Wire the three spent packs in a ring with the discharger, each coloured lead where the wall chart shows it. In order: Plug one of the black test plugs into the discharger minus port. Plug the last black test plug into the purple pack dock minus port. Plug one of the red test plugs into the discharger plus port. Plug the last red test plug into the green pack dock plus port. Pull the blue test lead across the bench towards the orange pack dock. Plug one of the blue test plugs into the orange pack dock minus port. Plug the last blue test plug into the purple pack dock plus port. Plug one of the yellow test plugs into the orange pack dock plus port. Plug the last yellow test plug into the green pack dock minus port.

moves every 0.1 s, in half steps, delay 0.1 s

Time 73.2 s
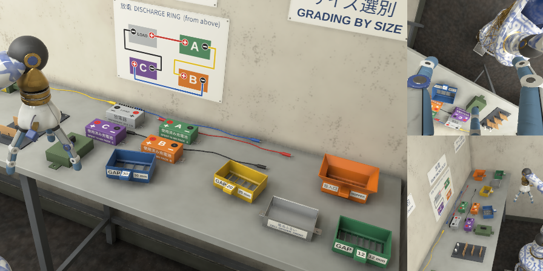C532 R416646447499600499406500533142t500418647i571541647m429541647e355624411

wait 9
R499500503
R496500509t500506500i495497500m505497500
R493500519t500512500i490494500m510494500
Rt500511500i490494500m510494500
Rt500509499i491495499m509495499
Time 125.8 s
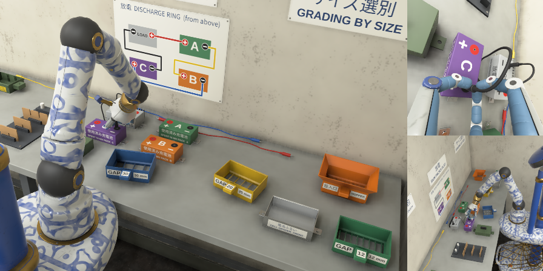C532 R431694568460576552559478578006t500485632i507506629m495507629e430587489

R502510503t500514491i490491490m510491490
R502512503m509491491
R502514503
Ri490492491
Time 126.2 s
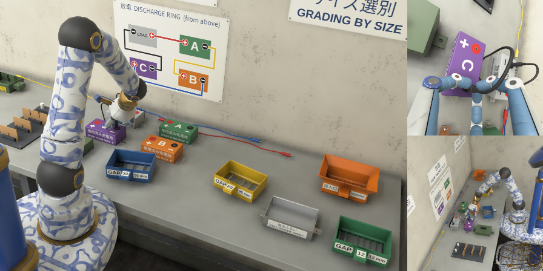C532 R431695568462579548558479579006t500485632i507506629m495507628e429587489

R498502504
hold
hold
hold
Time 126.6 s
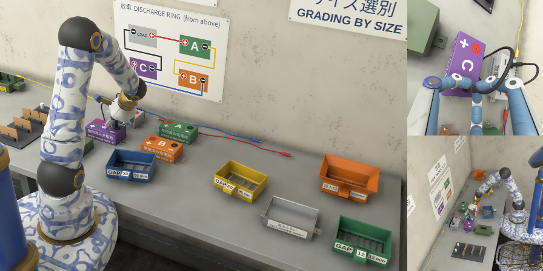C532 R431695568463579548558479579006t500486632i507506629m495507628e429587489

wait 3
R501506504t500518486i484489484m515487484
R501510504t500520485i482488483m517486483
R501514504t500521485i481487482m518485482
R501516504
R501518504t500520485i481488482
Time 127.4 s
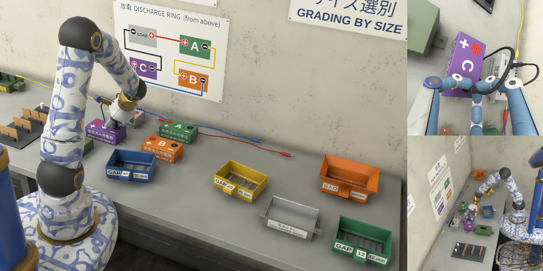C532 R430695568462579548558479579005t500486632i507506629m495507628e429587489

R499522506i481487481
R499524506m518485482
R500524507
R502520506t500516490i481491482
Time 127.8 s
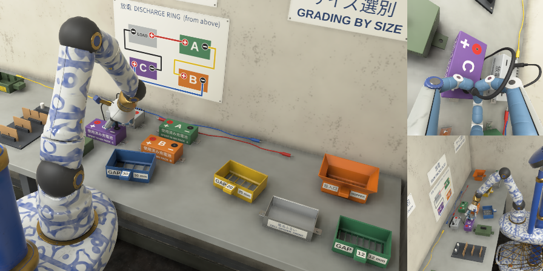C532 R430697568463579548558479579001t500491628i506502628m498509627e429588490

R504514502t500516490m515484482
R504512502t500516489i479491481m515483481
Rt500495504i498502504m497494504
Rm498494504
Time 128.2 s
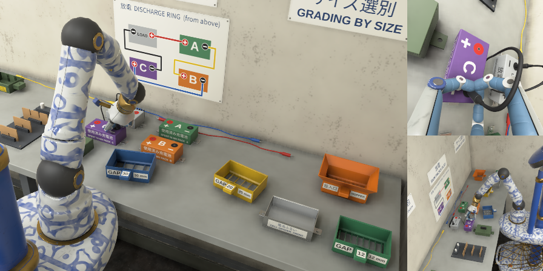C532 R429699568463579548558479579000t500493629i507501629m499508628e429589491

Ri496502502m498494503
R503506500i494501500m500493501
Ri493500499m501493500
Ri492500499
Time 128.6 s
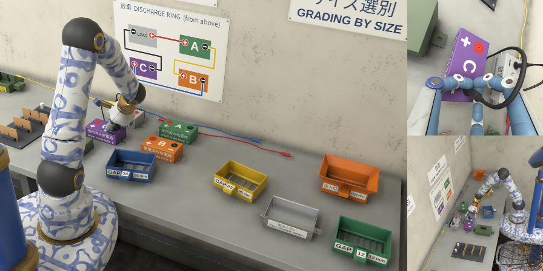C532 R430699568463579548558479579003t500488633i508500634m499507633e430589491

R498502504500500500500t500507496i489498492m506490493
Rt500515490i479493480m516485481
R500504503t500521483i473489469m523481469
Ri473489470m523482470
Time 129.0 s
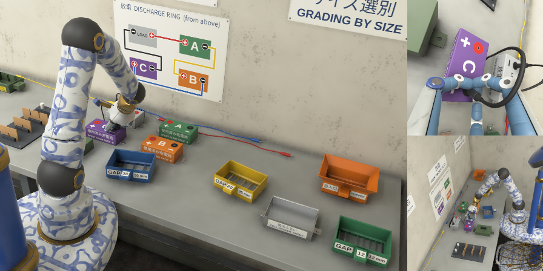C532 R430699569463579549557478579000t500489632i506499633m499506633e430589491

hold
R500502503t500519484
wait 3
Ri473489472m523483472
Rt500513488i480492479m516487480
Rt500501497i496501493m500497494
Rt500491500i510509499m485505500
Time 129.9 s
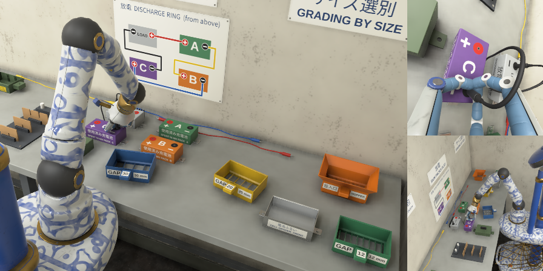C532 R430699569463579549558479579000t500491632i507498632m500505632e430589491

Rt500489501i512510501m483506501
Ri510509502m485505502
Ri505506502m487504503
Rm488502503
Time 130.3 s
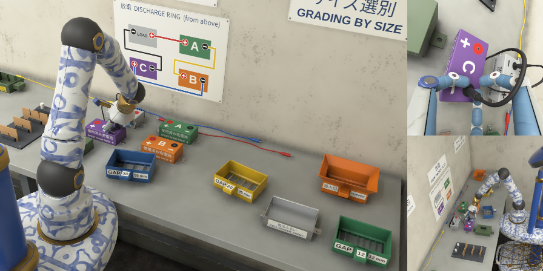C532 R430698569463579549558478579021t500480632i517508632m490511630e429588491

Ri500502500m488502503
R498508504m490500503
Rm490499504
Rm490498504
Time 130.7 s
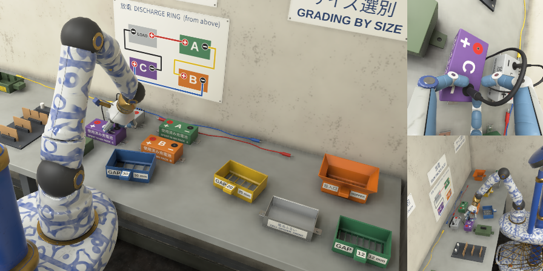C532 R430698569463579549558478579026t500479632i518510633m484513631e429588491

hold
Rm490497504
Rm490497504
Rm490496504
R501508502m490496504
R502506499498500504500m490496505
R502504499494500502500
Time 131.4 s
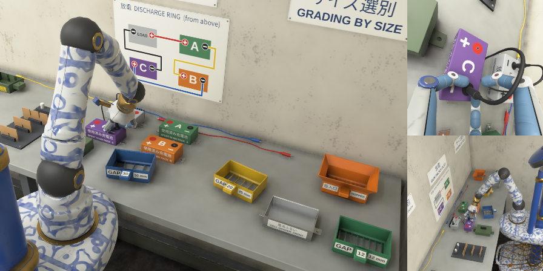C532 R430698569464579549557478579026t500479632i518510633m482511632e429588491

R501502502491500497500m491496504
R501498502479500488500m492497503
R502494499464500476500
R503486500454500469500m496498501
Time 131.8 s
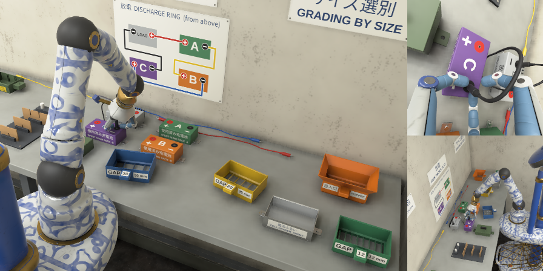C532 R431697568469587539556483581028t500479632i518510633m476508635e427588490

R504482502450500467500m504502498
R507486503452500466500m507503497
R504494502458500468500m507503497
R502498503473500479500
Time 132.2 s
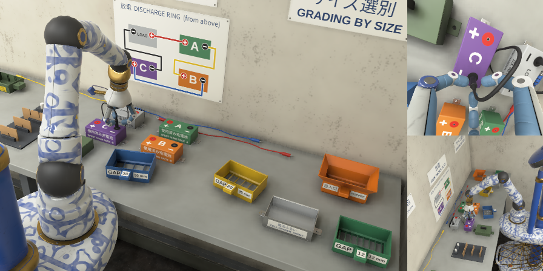C532 R433693566492599507553499585027t500479632i518510633m479510634e418590496

hold
R500502503498500497500
R497502502499500498500
R498504504
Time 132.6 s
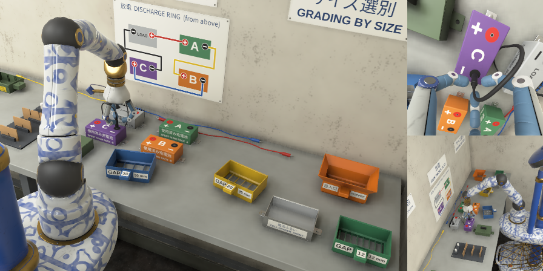C532 R433693566498600499553501585026t500479632i518510633m482510633e415592500

hold
hold
hold
R497496502500500497500t500504500i496497500m504498500
R494490502502500496500
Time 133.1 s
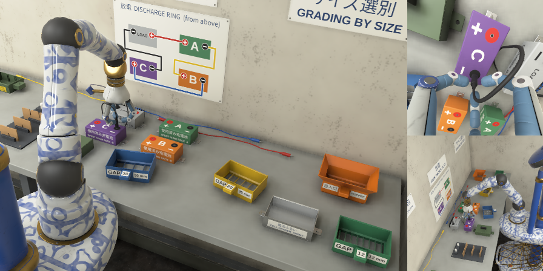C532 R433693566498600499553502585026t500479632i518510633m482510633e415592500

R494492502t500504500i496497500m504498500
Rt500504500i495497500m504498500
Rt500504500i495498500m504498500
Rt500504500i495498500m504498500
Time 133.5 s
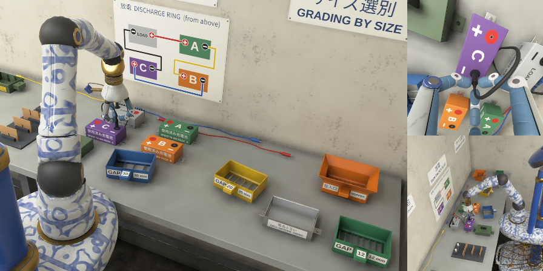C532 R432691566500600500553500585014t500485632i512507633m487508633e414591498

Rt500504500i495497500m504497500
Rt500504500i495497500m504497500
Rt500504500i499499500m504497500
R501504504t500499500m505498500
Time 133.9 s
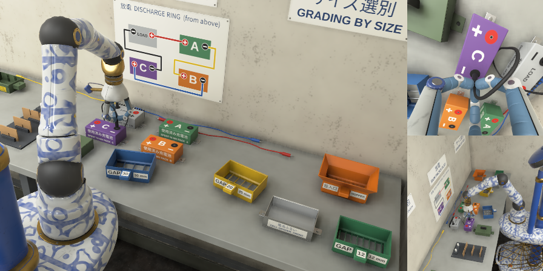C532 R432691566500600500553500585004t500489633i507505633m491505633e414591498

Rt500504497i493496495m506497496
Rt500513490i482489484m516491485
Rt500518486i476486476m521488477
Rt500517487i478487478m520489479
R500504503
R500510503
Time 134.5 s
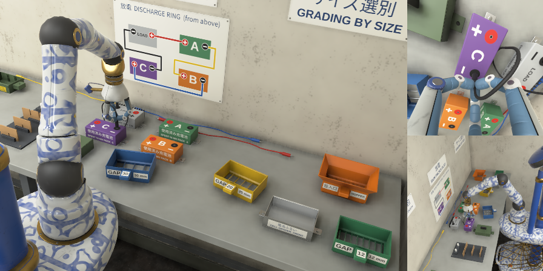C532 R432691566500600500553500585002t500490633i507505633m493504633e414591498

R500514503t500518486i476486476m521488477
R500520503t500519484i474485473m523486474
R500524503t500521482i473484469m525485470
R500524503t500522481i472483467m526485469
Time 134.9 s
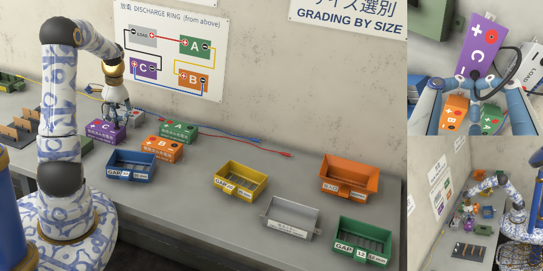C532 R433692566500600501553500585002t500490632i507505633m493504633e414591499

R500520503
R500524503
R500526503
R500528503
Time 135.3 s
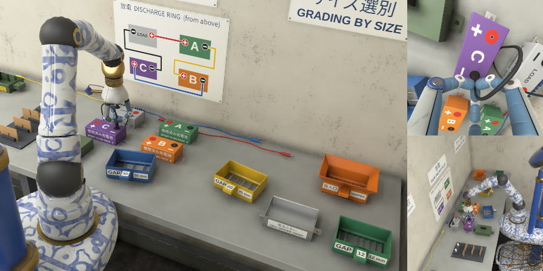C532 R432693566500600501553499585002t500490632i508505633m493505633e414592499

hold
hold
R501502504t500519484i474484472m524486473
R500500503t500508492i486491486m512493487
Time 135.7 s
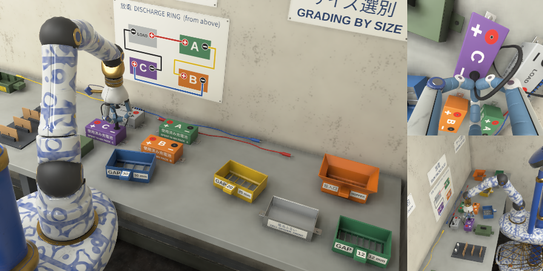C532 R432693566500600501553499585002t500490632i508505633m493505633e414592499

Rt500494498i504502497m496502497
R501498502t500499500i502501499m497501500
R516480501t500493501i508504500m492505501
R532460500t500493502i509505502m491505502
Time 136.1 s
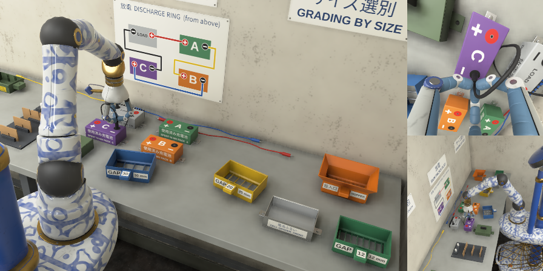C532 R433693566500600500553500585006t500487631i509505631m491505630e414592499

R552444501i507504501m494504501
R562434501
R552418508i501500500
R534414520500498497500
